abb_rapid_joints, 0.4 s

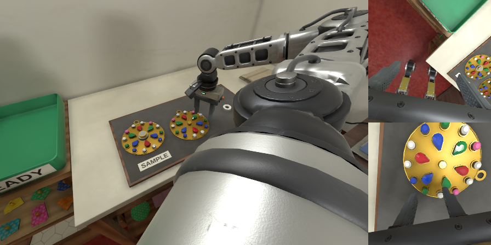R joints 73 109 -94 113 87 -70 -85, 246 -510 839, 0 0 -100, 100 -2 0, 48. L joints 110 6 -86 69 -73 102 -114, 463 -12 1089, 0 0 -100, 0 -100 0, 110. Torso joints 374. Base. Head -60 45. Camera 81 -70 1250, 35 -61 -71, -87 -50 0
T_ROB_R: MoveAbsJ [73.4,108.8,-94.1,112.6,87.5,-69.7,-84.6], vmax, fine, tool0;
T_ROB_R: g_MoveTo 48.5;
T_ROB_L: MoveAbsJ [110.1,6.3,-86.4,69.5,-73.0,102.1,-114.3], vmax, fine, tool0;
T_ROB_L: g_MoveTo 110.0;
Set_torso [374.3];
Set_base [0.0,0.0,0.0];
Set_head [-60.0,45.1];

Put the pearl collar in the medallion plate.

T_ROB_R: MoveAbsJ [76.5,112.7,-98.3,97.8,92.6,-68.8,-104.4], vmax, fine, tool0;
T_ROB_L: MoveAbsJ [109.8,6.4,-86.5,69.9,-73.2,101.8,-114.2], vmax, fine, tool0;
Set_torso [377.4];
Set_head [-59.9,45.1];
